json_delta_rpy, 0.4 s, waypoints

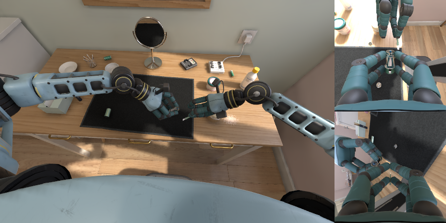R 394 -64 155, 1 77 -64, 28 -62 -74, 0, tips 19 -7 131, 19 6 130, -19 8 131, -19 -8 131. L 392 14 151, 0 -70 -71, -100 -1 0, 14, tips 19 15 130, 19 -15 130, -19 -17 130, -19 15 130. Base. Head 6 60. Camera 119 6 618, 49 5 -87, 10 -100 0

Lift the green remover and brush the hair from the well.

{"right": {"position": {"x": 1.4, "y": -7.7, "z": 18.2}, "rotation": {"roll": -8.6, "pitch": 30.1, "yaw": -29.3}, "thumb": {"thumb_x": 0.0, "thumb_y": 2.0, "thumb_z": -0.7}, "index": {"index_x": 0.0, "index_y": -3.3, "index_z": -1.4}, "middle": {"middle_x": 0.0, "middle_y": -4.6, "middle_z": -1.3}, "ring": {"ring_x": 0.0, "ring_y": 4.8, "ring_z": -1.4}}, "left": {"position": {"x": 0.1, "y": 0.2, "z": 0.1}, "grip": 0.00, "thumb": {"thumb_x": 0.0, "thumb_y": -15.7, "thumb_z": -6.8}, "index": {"index_x": 0.0, "index_y": 25.2, "index_z": -13.1}, "middle": {"middle_x": 0.0, "middle_y": 30.1, "middle_z": -17.0}, "ring": {"ring_x": 0.0, "ring_y": -31.8, "ring_z": -19.8}}}
